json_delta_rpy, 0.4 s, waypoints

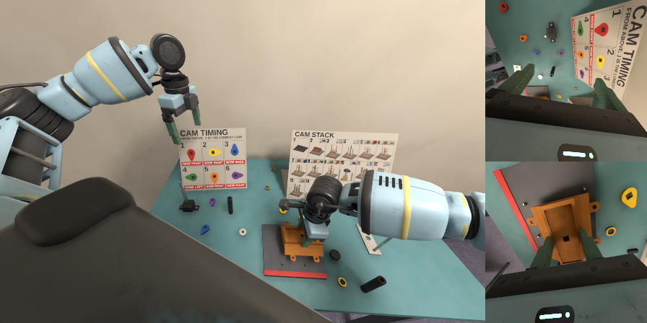R 401 -22 73, -2 1 -100, 91 42 -1, 48. L 416 404 340, 1 -1 -100, 98 17 1, 110. Base. Camera 92 39 598, 68 35 -65, 46 -89 0

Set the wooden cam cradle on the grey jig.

{"right": {"position": {"x": -12.8, "y": 13.7, "z": -3.3}, "rotation": {"roll": -0.5, "pitch": -0.3, "yaw": 0.0}, "grip": 0.34}, "left": {"position": {"x": -0.1, "y": 0.2, "z": -0.2}}, "base": {"forward": -0.1, "left": -0.1, "turn_left": 0.0}}
